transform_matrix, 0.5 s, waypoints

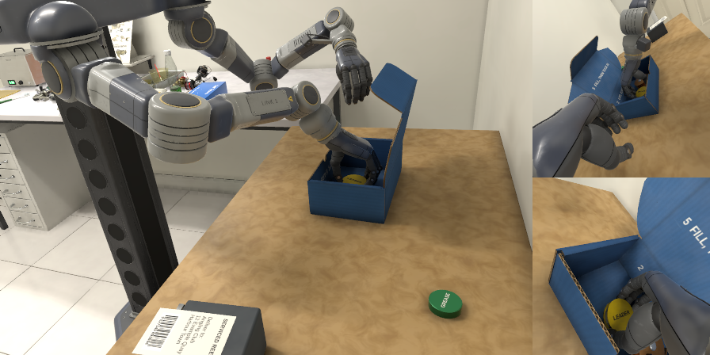R 554 31 778, 0 0 -100, 91 41 0, 43, tips 15 16 124, 21 73 125, 4 75 125, -13 69 122, -28 71 109. L 497 259 896, 11 -24 -97, -42 87 -26, 23, tips 15 -28 124, 21 -66 126, 4 -66 126, -12 -66 121, -28 -68 109. Base. Camera 729 -799 1246, -38 80 -46, 92 37 -12
right matrix: -0.415 0.910 -0.004 0.554 0.910 0.415 -0.002 0.031 0.000 -0.004 -1.000 0.778; gripper: 0.043; thumb: 0.015 0.016 0.124; index: 0.021 0.073 0.125; middle: 0.004 0.075 0.125; ring: -0.013 0.069 0.122; little: -0.028 0.071 0.109
left matrix: -0.901 -0.419 0.111 0.497 -0.433 0.870 -0.236 0.259 0.002 -0.261 -0.965 0.896; gripper: 0.023; thumb: 0.015 -0.028 0.124; index: 0.021 -0.066 0.126; middle: 0.004 -0.066 0.126; ring: -0.012 -0.066 0.121; little: -0.028 -0.068 0.109
base: 0.000 0.000 0.000

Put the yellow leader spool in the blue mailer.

right matrix: -0.415 0.910 -0.004 0.554 0.910 0.415 -0.002 0.030 0.000 -0.004 -1.000 0.778; gripper: 0.029; thumb: 0.015 0.025 0.124; index: 0.021 0.068 0.125; middle: 0.004 0.072 0.125; ring: -0.012 0.067 0.122
left matrix: -0.901 -0.419 0.111 0.497 -0.433 0.870 -0.236 0.259 0.003 -0.261 -0.965 0.896; middle: 0.004 -0.065 0.126
